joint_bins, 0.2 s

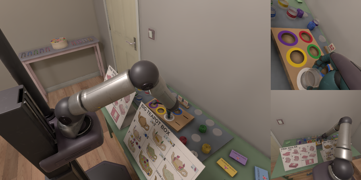R joints 32 63 25 91 45 15 -106, 605 -29 64, 1 0 -100, 76 65 1, 42, tips 15 18 124, 24 75 125, 6 75 125, -10 42 56, -22 42 51. Torso joints 779. Base. Camera 113 -509 816, 36 70 -62, 86 -50 -7

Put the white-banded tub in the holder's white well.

129 131 129 126 127 127 127 73 128 126 129 128 130 129 128 129 128 128 128 128 128 128 128 128 128 128 128
